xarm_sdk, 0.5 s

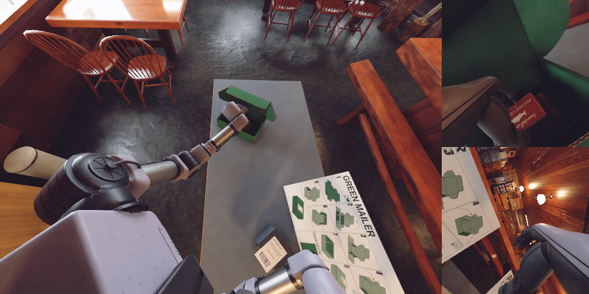R 320 -424 1091, -17 -72 -67, 69 -58 44, 79, tips 15 0 124, 25 93 125, 5 94 125, -15 94 122, -38 92 108. L 613 370 868, 3 1 -100, -94 -34 -3, 52, tips 15 -9 125, 23 -76 125, 5 -76 126, -13 -76 122, -33 -69 109. Base. Head 51 66. Camera 197 46 1615, 25 32 -91, 78 -63 0
right.set_servo_cartesian([319.7, -424.3, 1091.1, 146.5, 36.3, 28.6])
right.set_gripper_position(696)
right.move_thumb(14.9, -0.1, 124.2)
right.move_index(24.7, 93.2, 125.3)
right.move_middle(5.0, 93.8, 125.5)
right.move_ring(-15.0, 94.2, 122.1)
right.move_little(-37.6, 92.4, 107.8)
left.set_servo_cartesian([612.8, 370.4, 867.6, -178.2, -0.1, -70.3])
left.set_gripper_position(456)
left.move_thumb(15.4, -9.0, 124.6)
left.move_index(23.1, -75.5, 125.4)
left.move_middle(5.0, -75.6, 125.5)
left.move_ring(-13.3, -75.5, 121.7)
left.move_little(-32.7, -69.1, 109.4)
base.move(0.0, 0.0, 0.0)
head.move(51.2, 66.0)

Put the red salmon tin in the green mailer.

right.set_servo_cartesian([319.9, -424.3, 1091.2, 146.5, 36.3, 28.6])
right.set_gripper_position(698)
right.move_thumb(15.0, -0.4, 124.3)
right.move_index(24.7, 93.4, 125.4)
right.move_middle(5.0, 93.6, 125.5)
right.move_ring(-15.2, 94.7, 122.0)
right.move_little(-37.5, 92.0, 108.1)
left.set_servo_cartesian([613.5, 370.5, 856.5, -178.3, 0.0, -70.2])
left.set_gripper_position(323)
left.move_thumb(18.3, -53.1, 112.6)
left.move_index(21.1, -51.1, 118.6)
left.move_middle(5.0, -60.3, 121.3)
left.move_ring(-13.4, -69.3, 120.6)
left.move_little(-32.3, -69.1, 109.4)
base.move(0.1, 0.1, 0.0)
